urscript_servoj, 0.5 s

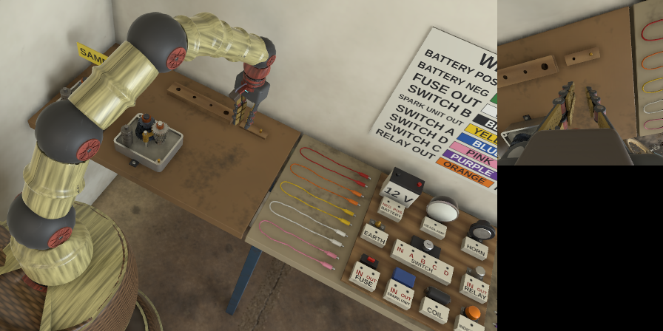R joints 12 27 27 73 0 54 -4, 682 -133 108, -1 1 -100, -14 -99 0, 24. Torso joints 172. Base. Camera -192 -467 1169, 56 18 -81, 50 -85 16
servoj([0.2049, 0.4698, 0.4677, 1.2706, 0.0061, 0.9403, -0.0725])
rq_move(209)
set_torso([0.172])
set_base([0.000, 0.000, 0.0000])

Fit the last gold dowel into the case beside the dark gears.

servoj([0.2404, 0.7296, 0.3757, 1.0105, 0.0022, 1.0211, -0.1048])
